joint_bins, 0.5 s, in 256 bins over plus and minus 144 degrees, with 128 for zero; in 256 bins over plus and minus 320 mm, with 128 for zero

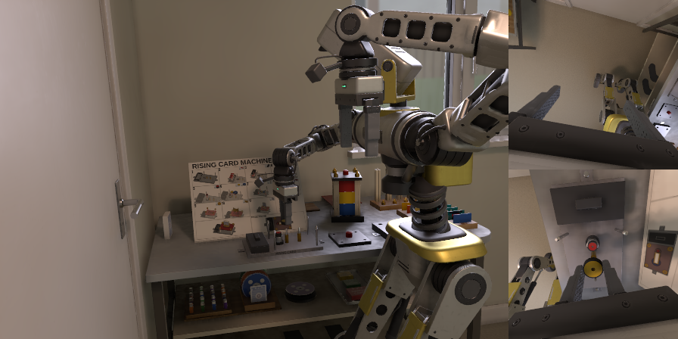R joints 15 77 -32 135 -111 87 42, 283 -301 855, 0 0 -100, 15 -99 0, 32. L joints 7 121 29 120 -45 101 -139, 269 301 1179, 0 0 -100, 0 -100 0, 110. Torso joints 402. Base. Camera 561 1039 1293, -13 -97 -19, -99 14 -6

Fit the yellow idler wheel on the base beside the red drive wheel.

127 127 127 127 126 127 128 3 128 128 128 128 128 128 128 255 128 128 128 128
